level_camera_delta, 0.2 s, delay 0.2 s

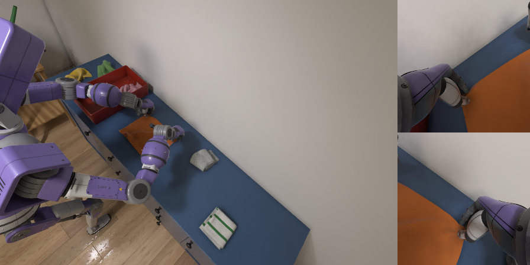R 20 985 579, 0 100 0, 67 0 74, 12, tips 15 32 124, 21 60 125, 4 59 125, -12 58 122. L -148 985 730, 0 100 0, -68 0 -74, 9, tips 15 -34 125, 21 -57 126, 4 -60 125, -12 -58 122. Base. Camera 1000, 14 83 53, 99 -16 0

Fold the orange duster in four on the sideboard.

R497503496500500500488t500505501i500492500m500492500r500491500 L497503497500500500491t501492500i500510499m500508500r500508500 B500500500
